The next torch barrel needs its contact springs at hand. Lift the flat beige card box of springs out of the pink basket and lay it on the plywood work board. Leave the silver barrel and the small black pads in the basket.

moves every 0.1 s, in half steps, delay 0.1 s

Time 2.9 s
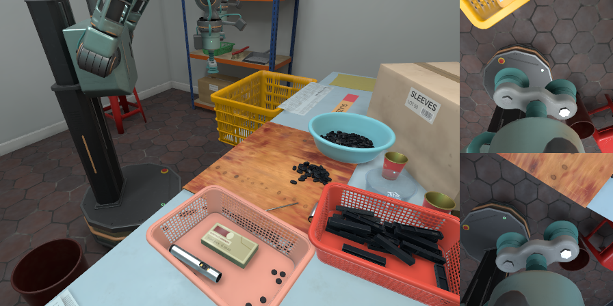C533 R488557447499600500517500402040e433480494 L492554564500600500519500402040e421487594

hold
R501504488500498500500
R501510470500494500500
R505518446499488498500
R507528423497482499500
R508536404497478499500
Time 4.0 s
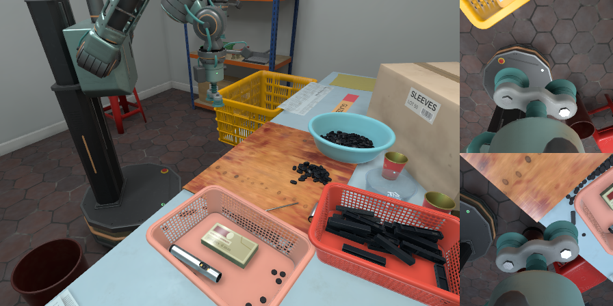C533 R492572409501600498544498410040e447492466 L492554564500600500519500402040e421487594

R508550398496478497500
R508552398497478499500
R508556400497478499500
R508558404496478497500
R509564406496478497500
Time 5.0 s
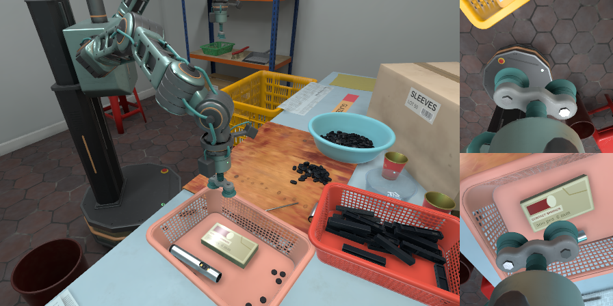C533 R496606360503600495576494435040e445536419 L492554564500600500519500402040e421487594

R505586455496482497500
R503576470498486496500
R504558485499492498500
R504542494
R502524499
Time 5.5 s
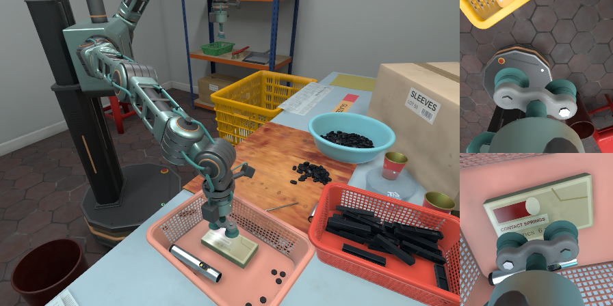C533 R497625352505600494582493444040e442556413 L492554564500600500519500402040e421487594

R501510502
hold
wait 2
R500500500
R500502500
R499512507504502503500
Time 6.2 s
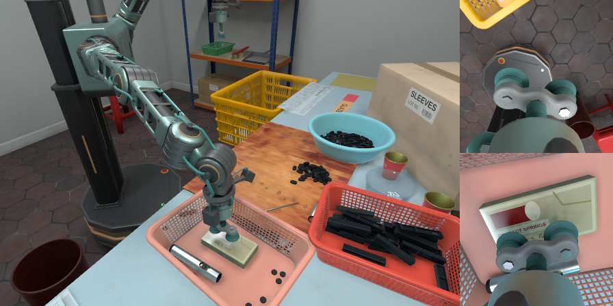C533 R497626352505600494582493444040e442557413 L492554564499600500519500402040e421487594

R499524512506502504500
R500532509
R500530504501500502460
R501524502
R501516502
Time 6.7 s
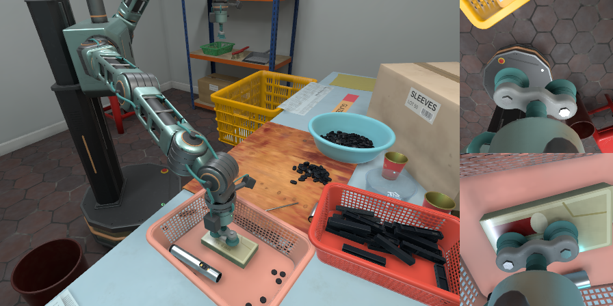C533 R497633354503600497582496443040e442562414 L492554564500600500519500402040e421487594

R498508501
hold
hold
R502502499
R502486499
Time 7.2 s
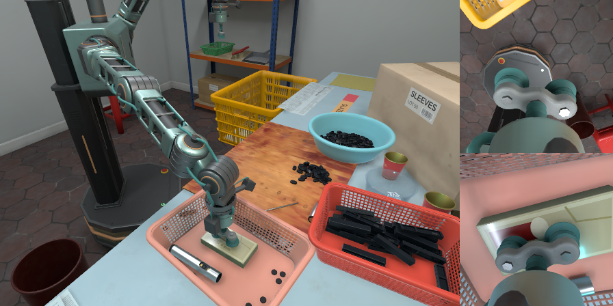C533 R497634355503600497582496443000e442563414 L492554564500600500519500402040e421487594

R500466500
R501436502
R502414508
R509408527
R516412546
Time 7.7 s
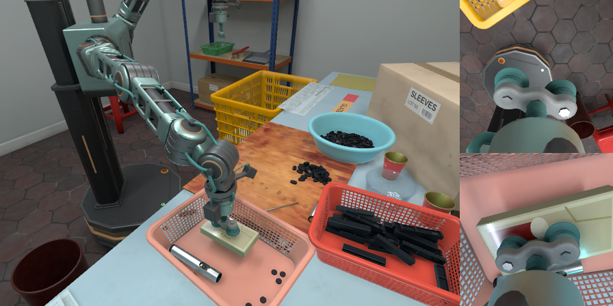C533 R497619356503600497582496443000e443549415 L492554564500600500519500402040e421487594

R524428571
R528448589
R533468598
R535482603
R534494604
